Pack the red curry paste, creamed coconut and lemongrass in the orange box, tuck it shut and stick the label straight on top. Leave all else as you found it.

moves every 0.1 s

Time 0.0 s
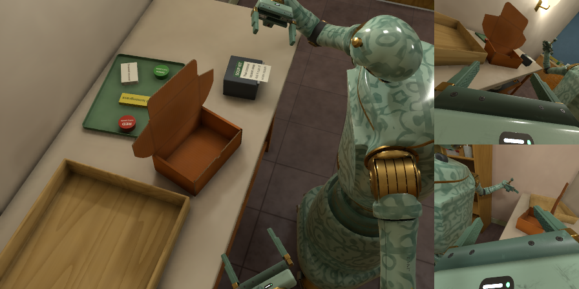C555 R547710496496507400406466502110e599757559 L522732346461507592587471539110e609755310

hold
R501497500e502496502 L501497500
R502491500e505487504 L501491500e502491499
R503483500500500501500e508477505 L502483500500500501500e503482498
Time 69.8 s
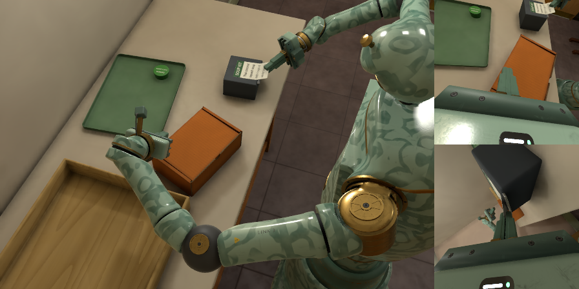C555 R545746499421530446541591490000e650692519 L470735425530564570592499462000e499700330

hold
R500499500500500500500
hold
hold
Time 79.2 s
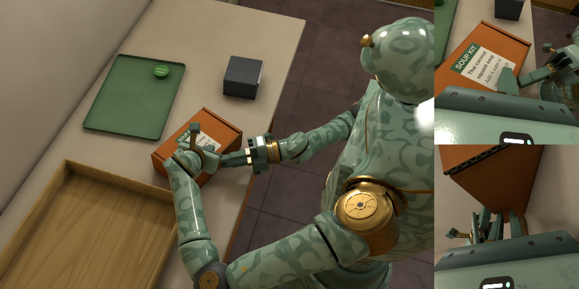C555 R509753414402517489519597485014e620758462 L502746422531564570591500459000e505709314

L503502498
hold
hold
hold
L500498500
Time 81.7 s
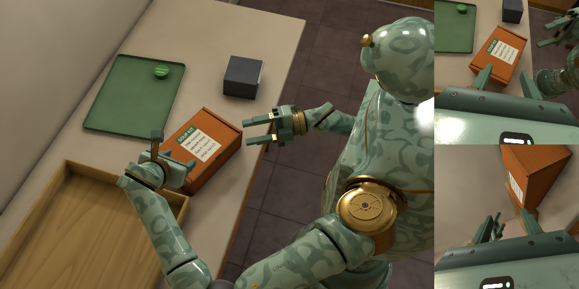C555 R524732424402518489519597484060e637759449 L483723398532564569591500458060e506695301

hold
hold
hold
L500500500
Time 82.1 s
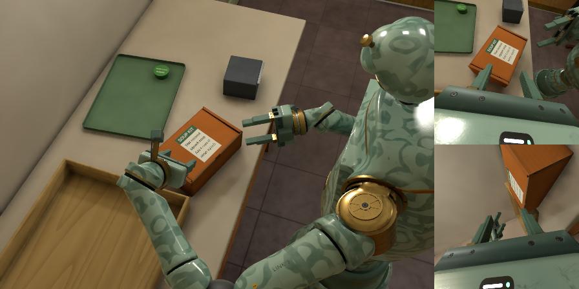C555 R524732424402517489519597484060e637759449 L483723398532564569591500458060e506695301

hold
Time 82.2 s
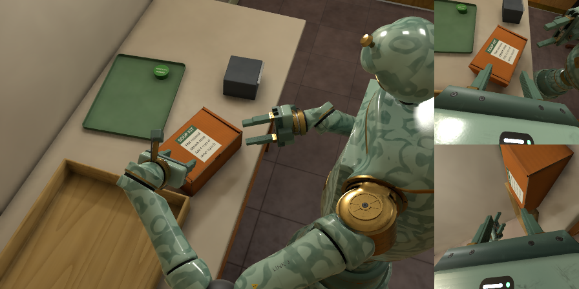C555 R524732424402517489519597484060e637759449 L483723398532564569591500458060e506695301

hold
L501500500
done
